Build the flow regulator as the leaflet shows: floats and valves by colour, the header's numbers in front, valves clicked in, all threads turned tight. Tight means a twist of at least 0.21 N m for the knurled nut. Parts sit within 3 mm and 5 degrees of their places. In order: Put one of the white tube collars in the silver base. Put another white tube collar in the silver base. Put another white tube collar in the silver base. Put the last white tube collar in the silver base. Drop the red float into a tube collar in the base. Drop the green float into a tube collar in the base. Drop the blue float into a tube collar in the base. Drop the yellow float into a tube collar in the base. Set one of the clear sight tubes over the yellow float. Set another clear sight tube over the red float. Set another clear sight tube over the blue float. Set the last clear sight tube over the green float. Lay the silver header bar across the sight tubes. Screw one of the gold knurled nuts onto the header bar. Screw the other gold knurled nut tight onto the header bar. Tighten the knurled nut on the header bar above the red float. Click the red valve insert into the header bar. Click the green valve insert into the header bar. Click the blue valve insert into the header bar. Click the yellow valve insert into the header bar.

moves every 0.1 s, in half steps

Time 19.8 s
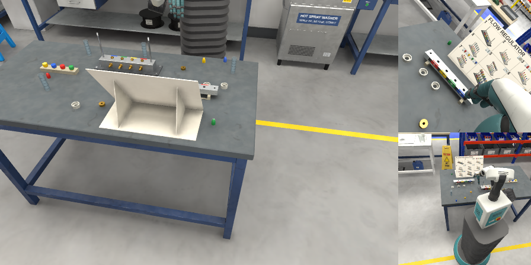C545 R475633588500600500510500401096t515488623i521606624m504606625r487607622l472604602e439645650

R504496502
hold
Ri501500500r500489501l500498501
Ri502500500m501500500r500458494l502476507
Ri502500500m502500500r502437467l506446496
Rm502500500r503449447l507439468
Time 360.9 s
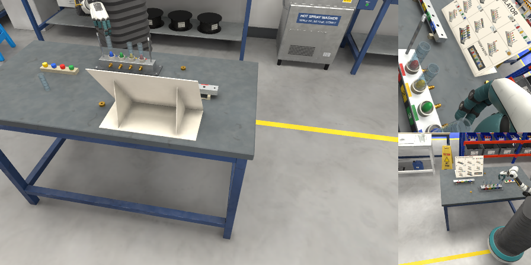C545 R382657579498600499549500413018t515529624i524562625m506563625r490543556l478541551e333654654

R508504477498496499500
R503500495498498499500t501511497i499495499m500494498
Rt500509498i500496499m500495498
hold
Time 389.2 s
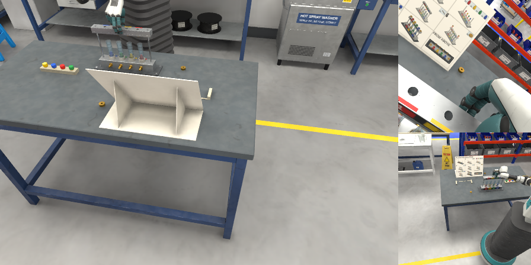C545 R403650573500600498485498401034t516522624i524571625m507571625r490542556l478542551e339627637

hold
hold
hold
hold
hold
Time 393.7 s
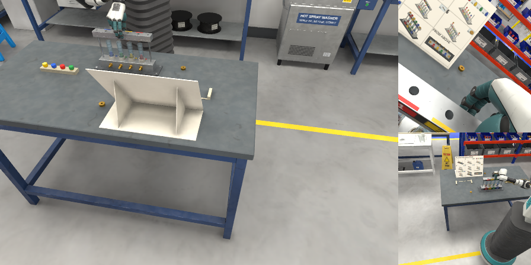C545 R403655573499600496484496401034t515523624i523572625m507572626r490543556l478542551e343634642

R502492496514500499500
R501490498510500499500
R503488499
hold
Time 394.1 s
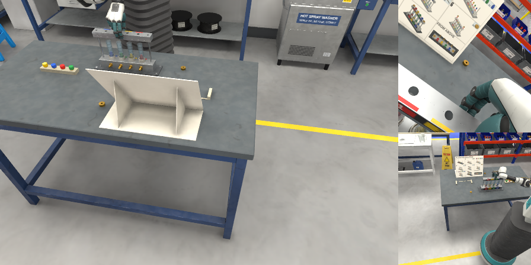C545 R403655573500600503484503401034t516522624i523572625m507572626r490543556l478542551e342631639

R504490502
R503494504
R503498504
R504500502
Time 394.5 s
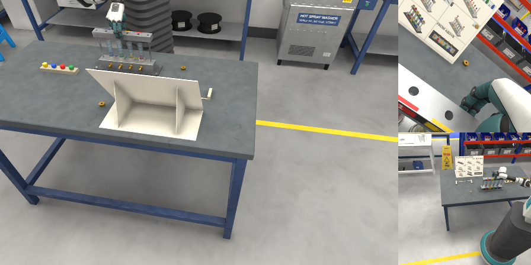C545 R403655573500600503484503401034t515522624i523572625m507571626r490543556l478542551e342631639

hold
hold
R502494501
R502490501
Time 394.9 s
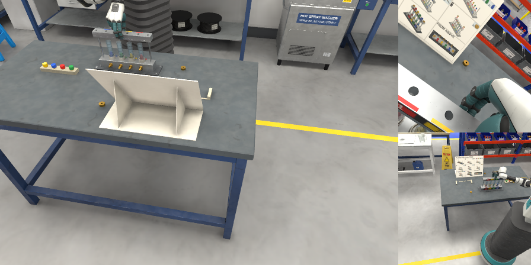C545 R403655573500600503484503401034t516522624i523571625m507571626r490543556l478542551e343632639

R502488501
hold
R504490502
R504494502
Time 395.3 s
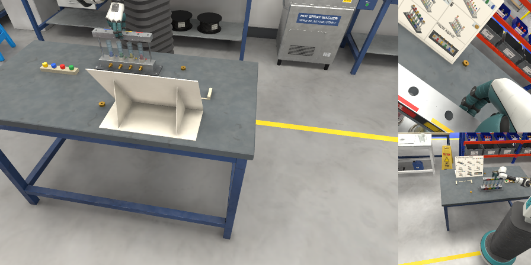C545 R403655573500600503484503401034t515522624i523571625m507571626r490543556l478542551e342631639

R504498502
R504500502
hold
hold
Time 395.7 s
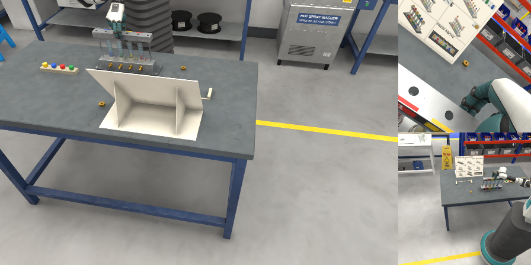C545 R403655573500600503484503401034t515522624i523571625m507571626r490543556l478542551e343632639

R503496506493500501500
R504494509487500502500
R504492509487500502500
R502490508492500502500
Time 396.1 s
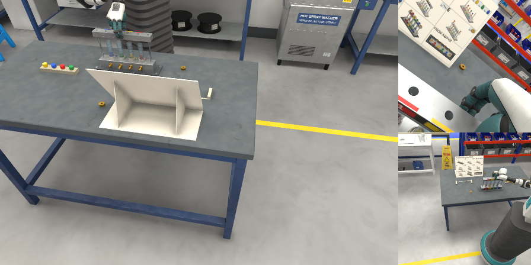C545 R403655573499600496484496401034t515522624i523572625m507571626r490543556l478542551e343634641

R503490506495500502500
R503488506
R504490505
R504494505
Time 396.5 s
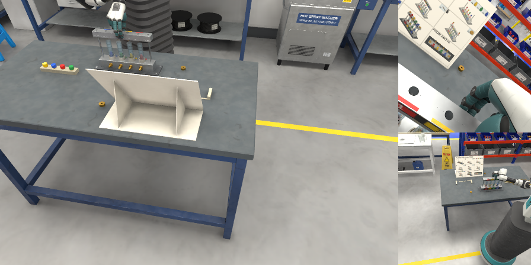C545 R403655573498600495484495401034t515522624i523572625m507572626r490543556l478542551e343635642

R504496505
R503498504
R503500504
hold
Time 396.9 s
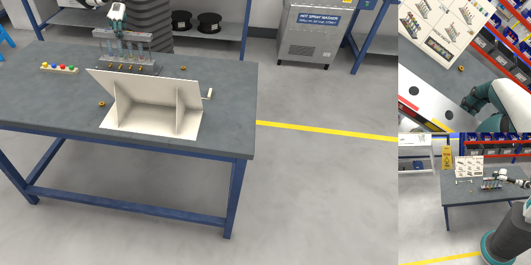C545 R403655573498600494484494401034t515522624i523572625m507572626r490543556l478542551e343635642

hold
R503494506
R503490506
R503490506
R503488506
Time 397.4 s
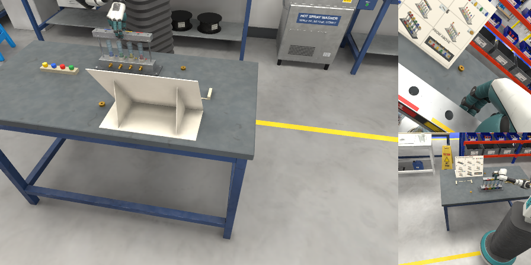C545 R403655573498600495484495401034t515523624i523572625m507572626r490543556l478542551e343635642

R503490506
R503494506
R503496506
R503500506
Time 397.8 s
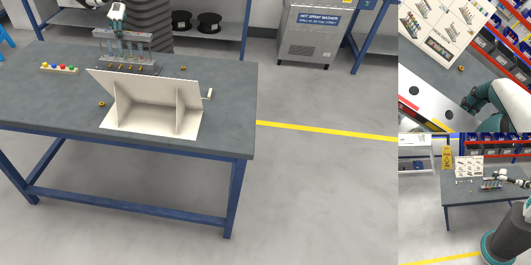C545 R403655573498600494484494401034t515523624i523572625m507572626r490543556l478542551e343635642

Rt503526492i499485496m499483494
hold
hold
R502498501508500498500
R501494498515500497500
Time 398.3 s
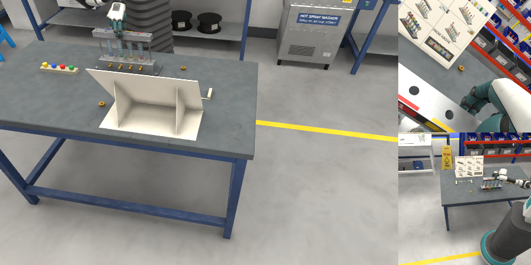C545 R403655573499600496484496401034t515523624i524572625m506572626r490543556l478542551e343635642

R502492496514500499500
R502490496510500499500
R503490499
R502488501
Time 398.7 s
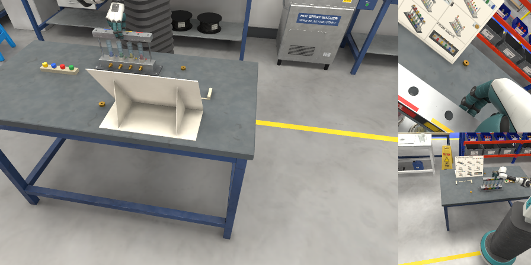C545 R403655573500600503484503401034t516522624i524571625m506571626r490543556l478542551e342631639

R504490502
R504494502
R504498502
R504500502
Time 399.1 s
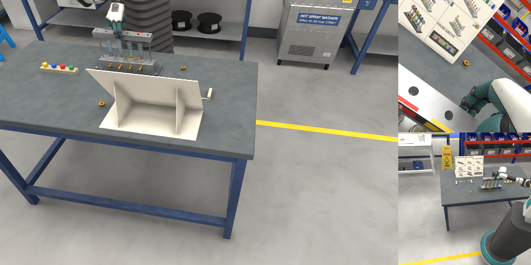C545 R403655573500600503484503401034t516522624i524571625m506571626r490543556l478542551e342631639

hold
hold
R503494504495500502500
R503492504492502502500
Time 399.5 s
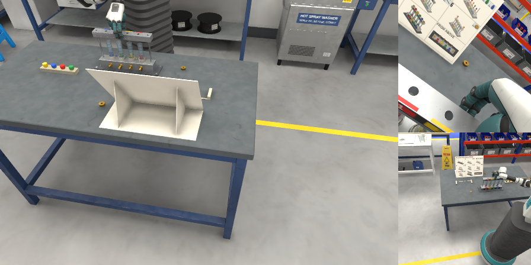C545 R403655573500600502484502401034t516522624i524571625m506571626r490543556l478542551e343632640

R503492504
R503494504497500501500
hold
R501494503
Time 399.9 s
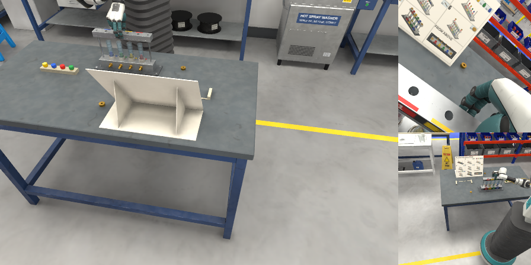C545 R403655573499600499484499401034t516522624i524571625m506571626r490543556l478542551e343633641

hold
hold
R501494503
hold
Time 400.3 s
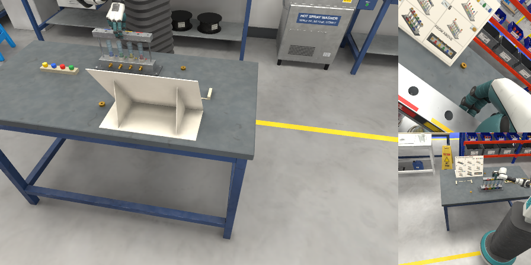C545 R403655573499600499484499401034t516522624i524571625m506571626r490543556l478542551e342633640

hold
R501494503
R503494504
R504494502
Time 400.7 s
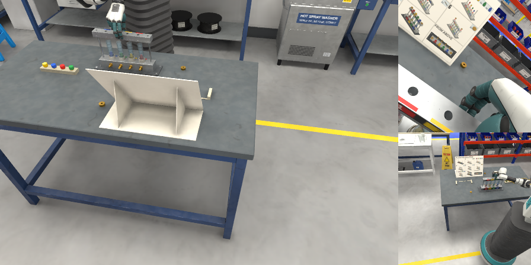C545 R402656573499600499484499401034t516522624i524571625m506571626r490543556l478542551e342633641

R504494502
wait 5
R502492501
hold
hold
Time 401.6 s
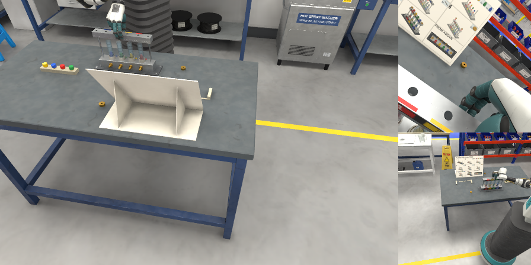C545 R403656573499600499484499401034t516522624i524571625m506571626r490543556l478542551e343633641

hold
R503494504
hold
Rt502528492m499485494
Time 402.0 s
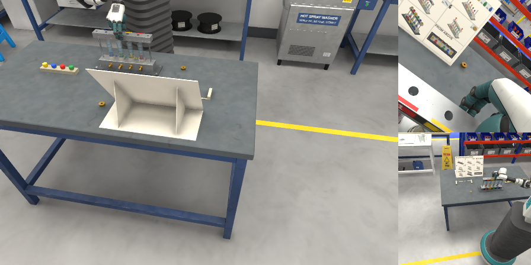C545 R403656573499600499484499401034t516522624i524571625m506571626r490543556l478542551e343633641

hold
hold
R503496504
R503502504
R503506504
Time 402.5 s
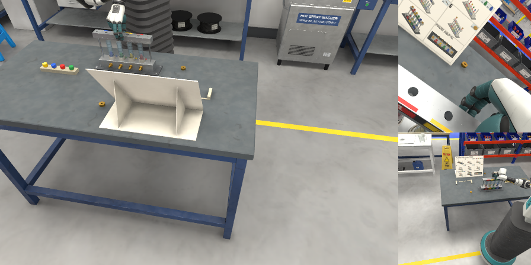C545 R403657573499600499484499401034t516522625i524571625m506571625r490543556l478542551e343634641

R503506504
R501506503
R501504503
R501504503
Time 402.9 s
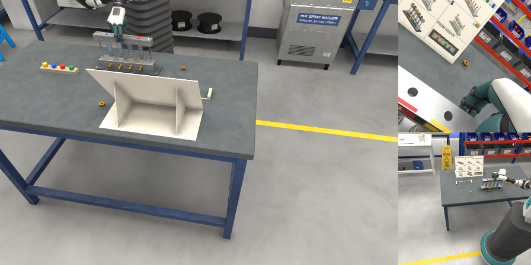C545 R403660573499600499484499401034t515522625i524571625m506571625r490543556l478542551e343636643

R503502504
R503502504
R504500502
hold
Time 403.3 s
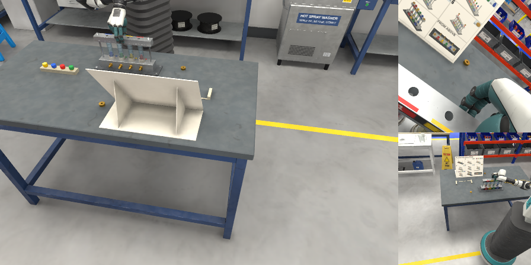C545 R403661573499600499484499401034t515522625i524571625m506571625r490543556l478542551e344637644

hold
R501502503t501522494i499490497m500489496
Rt500507499i500496499m500496499
Rt500499500i500501500m500501500
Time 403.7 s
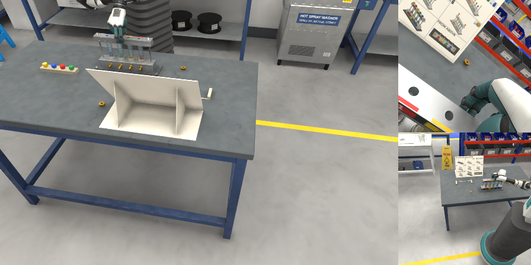C545 R403662573499600499484499401036t515521625i524572625m506572625r490543556l478542551e344637644

Rt500497500i500503500m500503500
Rt500496500i500504500m500504500
hold
R502494501t500497500i500501500m500501500r500499501l500499501
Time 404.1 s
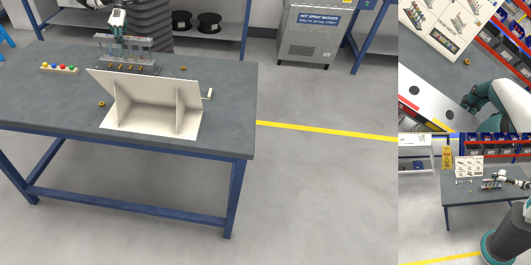C545 R403662573499600499484499401043t515517625i524576625m506576626r490543556l478542551e344637644

R502476501t500499500r500498504
R504458502t500501500r500499503l501498505
R506456501r500499507l500499503
R514466499500496500500l501499506
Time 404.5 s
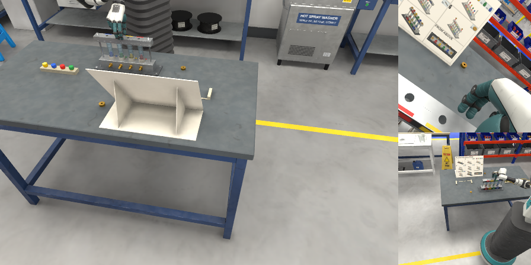C545 R403656573499600499484499401043t515517625i524575625m506575626r490541562l478540555e343634641

R540470494500490500500
R569470490500484500500r500500502l501499504
R600474488500476500500r500500502
R616480488500470500500t500505500i500496501m500495500
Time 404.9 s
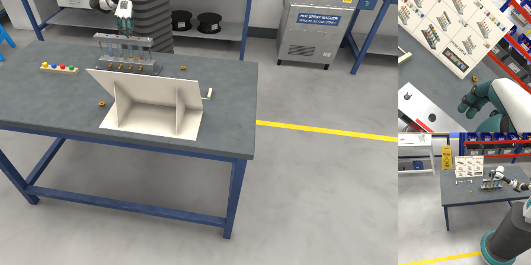C545 R417651571500600499497499400042t515518625i524575625m506575626r490541566l479539559e362643641

R624492490500464500500
R621502491500462500500t500505500i500496500
R618516496498460499500t500504499m500498499
R615528499498458499500t501512497i499494498m500494498r500500498l500500498
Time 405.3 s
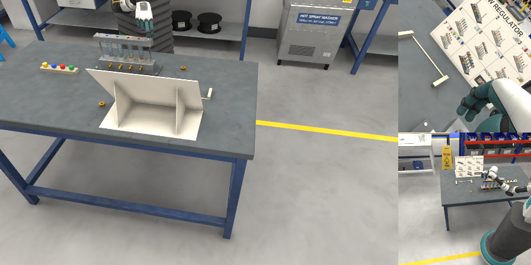C545 R441653568500600500523500403031t515524624i524571625m506570625r490541566l479539559e390646644

R608542502498458499500t500504499i500498499m500498499r500499500l500501500
R603552504498458499500t500508498i500496499m500496499r500500498l500500498
R594566508498460499500t499494501i501502501m500503501r500500501l500500501
R588576509500460500500i500502501
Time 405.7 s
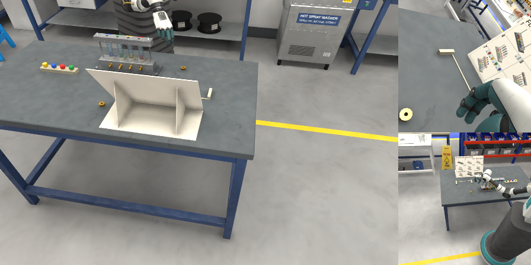C545 R461664569499600500549500413024t515529623i524568625m506568624r490540565l479539559e403645649

R578586511501460498500t500493502
R571594512499460497500t500497501
R559602509499464497500
R546602507498468499500
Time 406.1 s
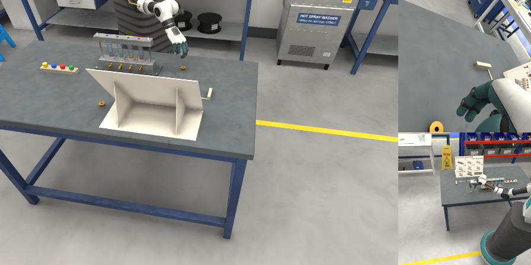C545 R474680570499600500568500427031t515524624i523569625m506570625r490540566l479539559e411643651

R528586504498476499500
R511566501501484498500
R500534500
hold
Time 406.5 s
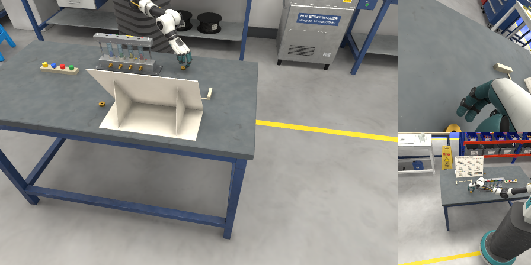C545 R478694570500600500577500436031t515524624i523569625m506570625r490540566l479539559e413641650

R496500503498500499500
R498498504
hold
R498502504
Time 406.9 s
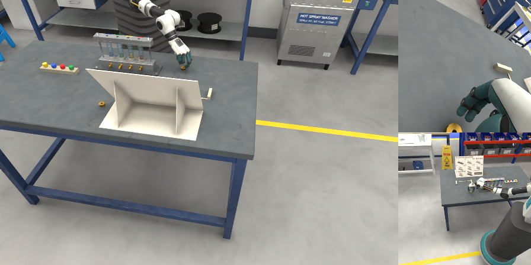C545 R478695570500600500577500436031t515524624i523569625m506570625r490540566l479539559e413641650

R496514503
R495522502
R497522501
R499516502
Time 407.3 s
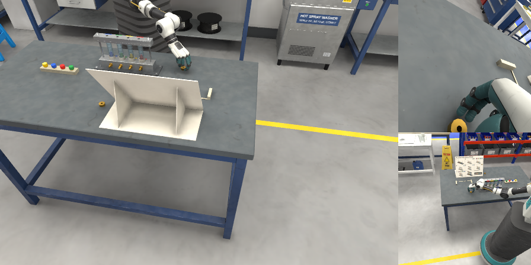C545 R478699570500600500577500436031t515524624i523569625m506570625r490540566l479539559e413641650

R501510503
R501504503
R499500502
R498498504
Rt500505500i500496500m500496500
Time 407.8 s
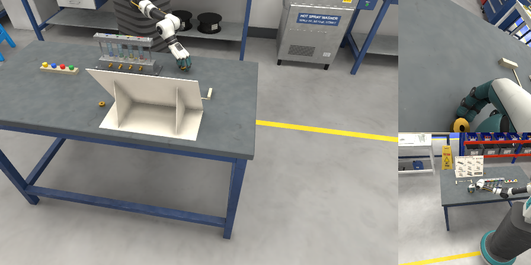C545 R478701570500600500577500436031t515524624i523569625m506570625r490540566l479539559e414641650

Rt500505500
Rt500505500i500496500m500496500
Rt500505500i500496500m500496500
Rt500505500i500496500m500496500
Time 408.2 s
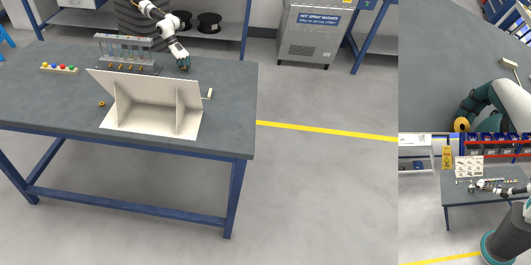C545 R477700570500600500577500436023t515527625i524565625m506565625r490540566l479539559e414641650

Rt500501500i500501500m500495500
Rt500506498i500499499m500499499
Rt501513496i499496498m500497498r500500498l500500498
Rt501519494i499492498m500494497r500500497
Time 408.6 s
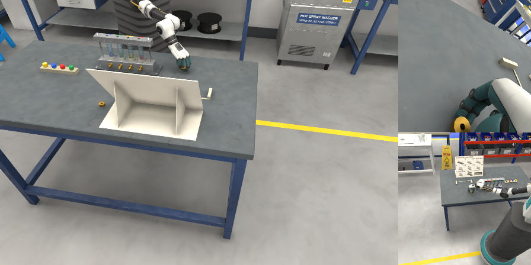C545 R477701570500600500577500436021t515528624i524565625m506564625r490540566l479539559e414641650

Rt501518495i499492498m500492497l501500497
Rr500500497
R501490503i499492498r500500497l501501498
R501482503l501501498
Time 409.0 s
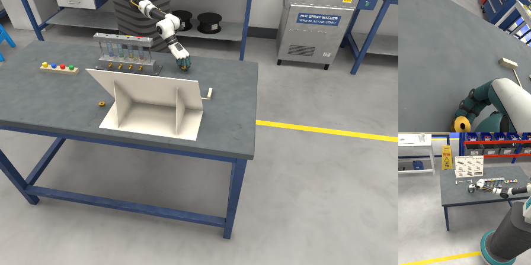C545 R477700570500600500577500436020t515529624i524564625m506564625r491540562l479539556e413641650

R501468503r499500497l500500498
R499460502l500500498
R498470504r500501497l500500498
hold
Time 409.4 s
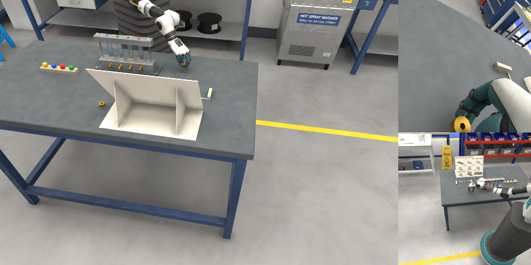C545 R478695570500600500577500436020t515529624i524564625m506564625r490540559l479540553e412642650

Rr500501498l500501498
hold
R501494503
R498482504500496500500r500501499l500501499
R495462502500490500500
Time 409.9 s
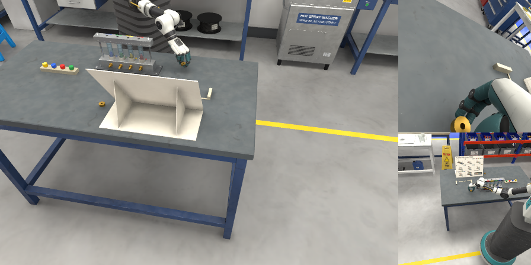C545 R478694570500600500578500437020t515529624i524564625m506564625r490541557l478541551e412642650

R488438500500480500500
R481416497500472500500
R476406494500464500500
R477406492500460500500
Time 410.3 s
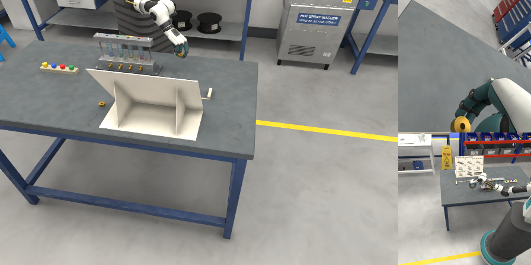C545 R474678569500600500589500454020t515529624i524564625m506564625r490542556l478542551e408640645

R475412491500458500500
R474418490502460501500
R466424491502460501500
R459428491500460500500
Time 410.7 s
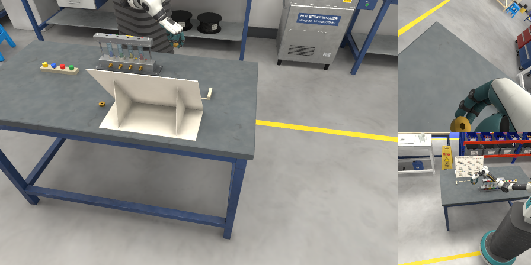C545 R469665567500600500597500477020t515529624i524564625m506564625r490542556l478542551e405633637

R447436494500460500500
R438442496500460500500
R429446500502460501500
R421450502502460501500
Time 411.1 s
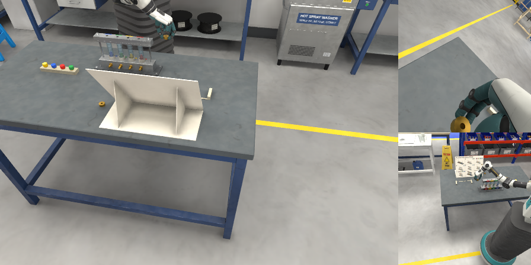C545 R458654566500600499600500504020t515529624i524564625m506564625r490542556l478542551e397627629

R415454506502460501500t502516496i498491498r499501500
R408458509501462498500
R415466510501468498500
R432476508502478501500
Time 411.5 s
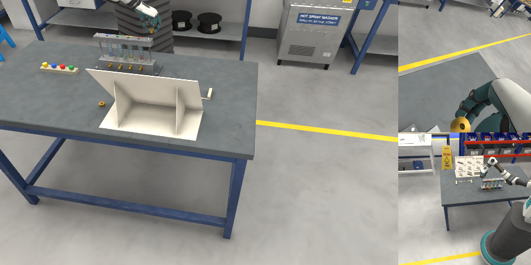C545 R439646567500600499595500531020t515529625i523564626m506564625r490543556l478542551e384623624

R459486507502486501500
Rt502514496i499493497m500493497
Rt501511497i499494498m500495498
hold
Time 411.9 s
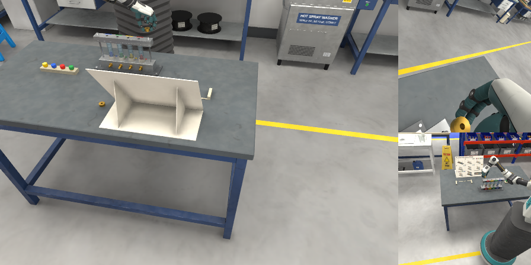C545 R436645567500600500594500535020t516529625i523564625m506564625r490543556l478542551e381622623

R499496502
hold
R498498504
R498510504
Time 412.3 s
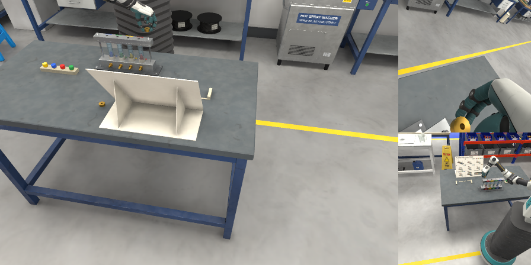C545 R436646567500600500594500535020t516529625i523564625m506564625r490543556l478542551e381622623

R498522504
R498528504
R498528504
R500522504
